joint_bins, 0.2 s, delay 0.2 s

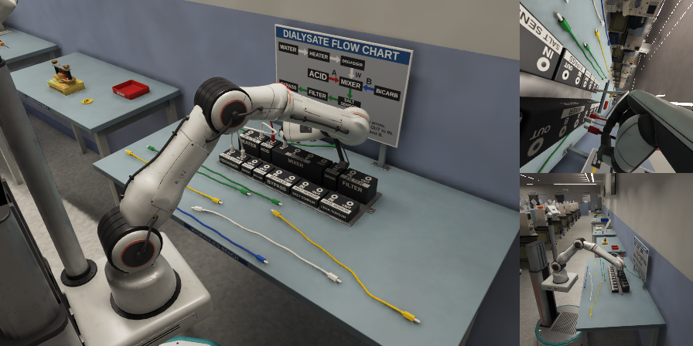R joints 4 40 80 35 106 133, 710 220 145, 51 74 -44, -82 58 1, 0, tips 25 55 155, 27 74 157, 9 64 89, -14 61 79, -31 60 72. Torso joints 455. Base. Camera -60 -737 836, 44 69 -57, 82 -57 -5

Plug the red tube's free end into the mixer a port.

128 128 128 128 128 128 0 128 128 128 128 128 128 128 128 128 128 128 128 128 128 128 128 128 128 128
